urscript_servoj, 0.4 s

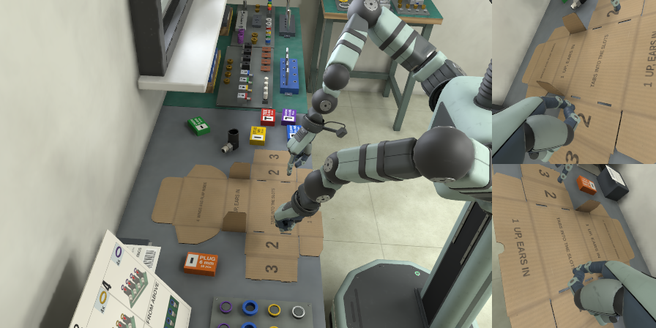R joints 124 28 52 118 46 2 -31, 447 -100 78, -22 -12 -97, 86 45 -25, 0, tips 27 65 79, 24 92 102, 5 34 54, -8 32 50. L joints 136 26 28 113 26 -8 -39, 481 170 80, -23 12 -97, -85 46 26, 0, tips 27 -66 79, 24 -92 102, 4 -34 54, -8 -32 50. Torso joints 654. Base. Camera 585 909 936, 2 -76 -66, -100 -6 3
servoj([2.1706, 0.4827, 0.9071, 2.0606, 0.8084, 0.0323, -0.5399]) # right
rq_move(255) # right
set_thumb([0.027, 0.065, 0.079]) # right
set_index([0.024, 0.092, 0.102]) # right
set_middle([0.005, 0.034, 0.054]) # right
set_ring([-0.008, 0.032, 0.050]) # right
servoj([2.3657, 0.4564, 0.4814, 1.9668, 0.4529, -0.1330, -0.6892]) # left
rq_move(255) # left
set_thumb([0.027, -0.066, 0.079]) # left
set_index([0.024, -0.092, 0.102]) # left
set_middle([0.004, -0.034, 0.054]) # left
set_ring([-0.008, -0.032, 0.050]) # left
set_torso([0.654])
set_base([0.000, 0.000, 0.0000])

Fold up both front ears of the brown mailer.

servoj([2.1059, 0.4797, 0.8655, 2.2484, 0.7869, 0.2379, -0.4292]) # right
set_ring([-0.008, 0.032, 0.049]) # right
servoj([2.4871, 0.6555, 0.3174, 2.2390, 0.4457, 0.0305, -0.8031]) # left
set_thumb([0.027, -0.065, 0.079]) # left
set_ring([-0.008, -0.031, 0.050]) # left
